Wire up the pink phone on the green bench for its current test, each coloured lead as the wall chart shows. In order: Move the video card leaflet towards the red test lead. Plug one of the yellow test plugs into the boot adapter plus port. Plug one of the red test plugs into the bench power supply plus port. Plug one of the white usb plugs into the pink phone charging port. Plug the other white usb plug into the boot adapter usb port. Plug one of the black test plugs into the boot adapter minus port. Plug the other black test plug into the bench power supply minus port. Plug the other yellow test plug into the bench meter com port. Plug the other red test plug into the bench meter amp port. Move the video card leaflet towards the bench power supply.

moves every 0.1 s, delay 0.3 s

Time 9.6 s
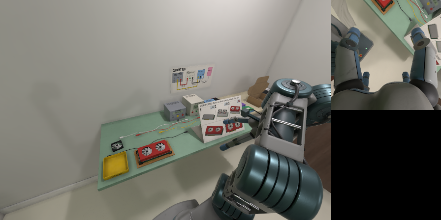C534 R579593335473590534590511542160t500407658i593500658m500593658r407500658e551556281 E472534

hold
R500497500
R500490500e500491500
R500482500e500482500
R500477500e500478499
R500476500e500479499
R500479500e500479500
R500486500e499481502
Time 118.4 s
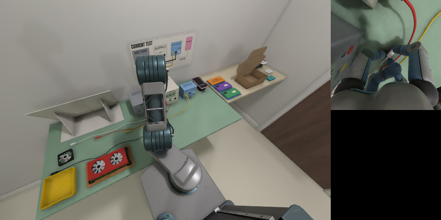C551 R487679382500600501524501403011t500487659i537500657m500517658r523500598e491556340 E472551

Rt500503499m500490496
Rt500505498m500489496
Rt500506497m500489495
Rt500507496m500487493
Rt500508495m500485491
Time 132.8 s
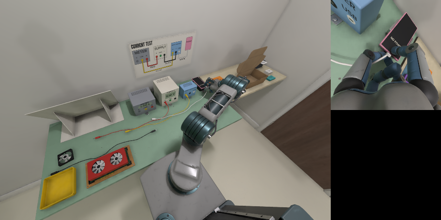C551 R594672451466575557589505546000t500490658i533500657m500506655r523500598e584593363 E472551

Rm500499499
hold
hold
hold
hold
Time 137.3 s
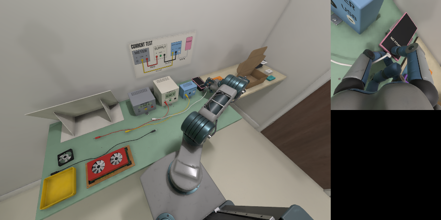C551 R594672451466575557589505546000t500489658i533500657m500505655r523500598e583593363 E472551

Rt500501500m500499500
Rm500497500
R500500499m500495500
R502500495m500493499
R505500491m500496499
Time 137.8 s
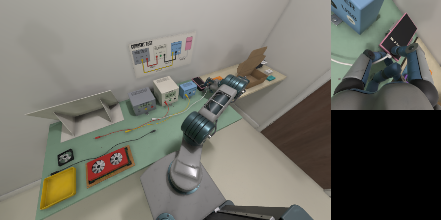C551 R594672451466575557589505546000t500490658i533500657m500507654r523500598e583593363 E472551

R507500488m500499499
R507500487m500501499
R506500487
R505500486499501500500
R505501484498502499500
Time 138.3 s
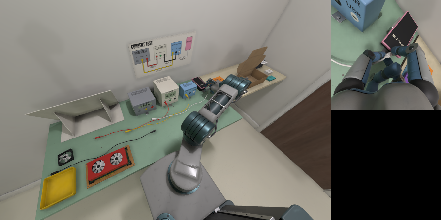C551 R595672447466575557589505546000t500489658i533500657m500504655r523500598e584591361 E472551

R504501483497502498500
R503502481496503497500
R502503480495505497500
R500503479494505497500
R500504479494505497500
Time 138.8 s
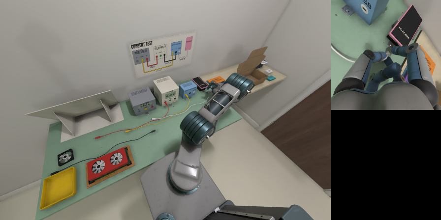C551 R598673440469577556590504544000t500489658i533500657m500506655r523500598e584586357 E472551

R501504479494505496500
R501503479494505496500
R501503480494505496500
R502504481495505497500
R503504483496503498500
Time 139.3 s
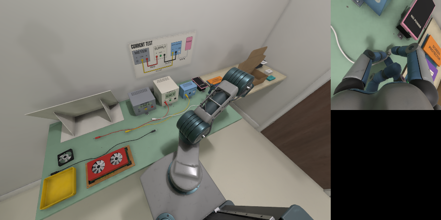C551 R599675428479583551594502535000t500489658i533500657m500506655r523500598e577578354 E472551

R504505484497502498500
R504505487498501499500
R504505488
R506504489
R505504489
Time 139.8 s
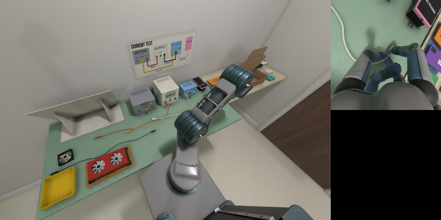C551 R601677418487588546596500528000t500489658i533500657m500506655r523500598e573573351 E472551

R503503493
hold
hold
hold
hold
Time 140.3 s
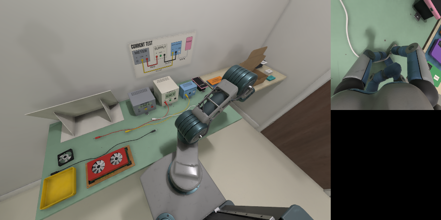C551 R603679413487588545596500528000t500489658i533500657m500506655r523500598e575573349 E472551

hold
hold
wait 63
Rt500491498i506500500m500507500
hold
Rt500489499m500507500
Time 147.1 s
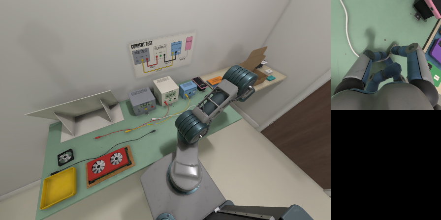C551 R603679413487588545596500528000t500489658i533500657m500506655r523500598e575573349 E472551

Rt500491501m500508501
Rm500509501
Rm500510502
Rm500509502
hold
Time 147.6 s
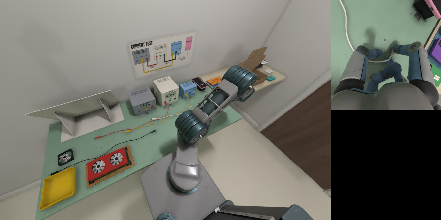C551 R603679413487588545596500528018t500477657i538500657m500514655r523500598e575573349 E472551

hold
hold
hold
hold
hold
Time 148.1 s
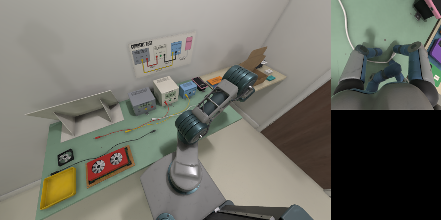C551 R603679413487588545596500528032t500474657i538500657m500526657r523500598e575573349 E472551

R501492501498500499500t500487500m500513500r465500548
R501484502495500498500r448500556
R501484505491498497500t500491500m500510500
R502490507486497496500r463500519
R504492509483497495500r479500508
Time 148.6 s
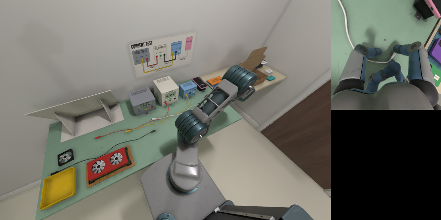C551 R603678413487589544596500528039t500471657i538500657m500529658r520500610e574572349 E472551

R503491509483497494500
R502492508483497494500r494500502
R502493508484497494500
R502494507487498495500
R502495505490499496500
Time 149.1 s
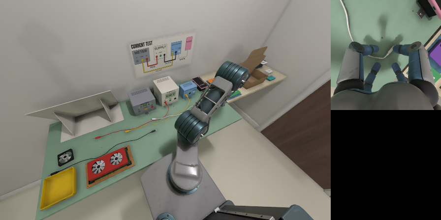C551 R605672415493597521595500532057t500462657i539500657m500539658r464500657e569572356 E472551

hold
R500500501498500499500
hold
hold
Rt500510500m500492501r508500501
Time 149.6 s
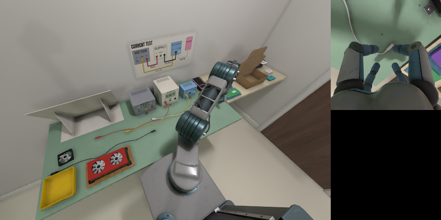C551 R606669418500600501594500535057t500462657i539500657m500539658r462500657e566577364 E472551

Rt500513501m500494502r506500502
Rt500514500m500493501r515500495
Rm500491499r516500494
Rm500490498r515500494
Rt500501500m500492499r515500493
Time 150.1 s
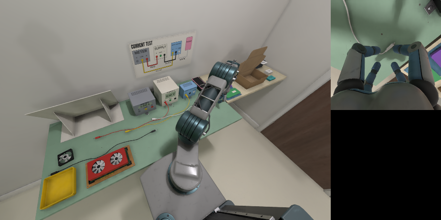C551 R606669418500600500594500535045t500470658i539500657m500534659r466500658e566577364 E472551

Rr514500492
Rr514500492
Rr513500491
Rr512500490
Rr512500490
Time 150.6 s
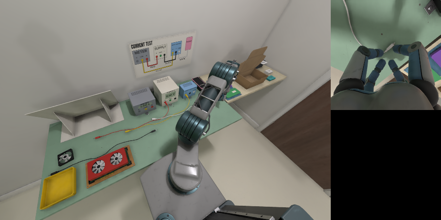C551 R606669418500600500594500535026t500478658i539500657m500523658r489500649e566577364 E472551

Rr511500489
R501501500r510500489
R507507498500499500500r510500488
R513514495r509500488
R513518495500499500500r508500488
